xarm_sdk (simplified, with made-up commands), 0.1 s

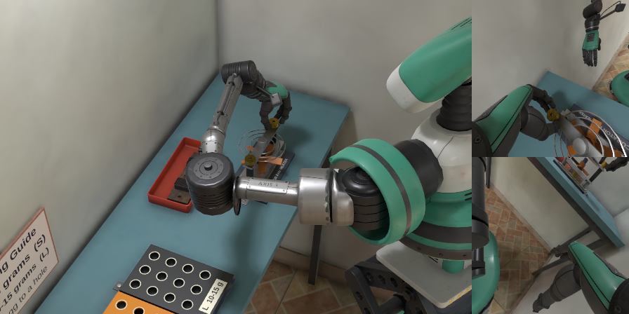R 262 -200 693, 0 0 -100, 70 71 0, 96, tips 15 -12 123, 21 106 124, 4 106 125, -12 107 122, -28 104 102. L 507 83 916, 0 1 -100, -12 99 1, 25, tips 15 -28 124, 24 -68 125, 6 -66 125, -9 -41 58, -22 -41 53. Base. Camera -554 938 2123, 59 -41 -70, -57 -82 0
right.set_servo_cartesian([261.9, -199.6, 693.4, -180.0, 0.3, 135.2])
right.set_gripper_position(850)
right.move_thumb(15.0, -12.0, 123.1)
right.move_index(21.1, 105.7, 124.2)
right.move_middle(4.0, 106.3, 125.3)
right.move_ring(-12.5, 106.7, 121.6)
right.move_little(-28.1, 104.4, 102.2)
left.set_servo_cartesian([507.0, 83.4, 916.3, 179.3, 0.1, -172.9])
left.set_gripper_position(218)
left.move_thumb(15.0, -27.6, 124.3)
left.move_index(24.0, -67.9, 125.4)
left.move_middle(5.9, -66.5, 124.9)
left.move_ring(-9.4, -40.7, 58.5)
left.move_little(-21.6, -41.1, 52.9)
base.move(0.0, 0.0, 0.0)

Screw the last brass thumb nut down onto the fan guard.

right.set_servo_cartesian([261.8, -199.7, 693.3, -180.0, 0.3, 135.2])
right.move_thumb(14.9, -12.0, 123.1)
right.move_middle(3.9, 106.3, 125.3)
right.move_ring(-12.6, 106.7, 121.6)
right.move_little(-28.2, 104.3, 102.2)
left.set_servo_cartesian([506.9, 82.5, 916.9, 179.7, 0.3, -148.5])
left.set_gripper_position(216)
left.move_thumb(15.2, -27.7, 124.3)
left.move_index(24.1, -67.6, 125.3)
left.move_middle(5.9, -65.7, 124.8)
left.move_little(-21.4, -41.0, 53.0)
base.move(0.1, -0.1, 0.0)
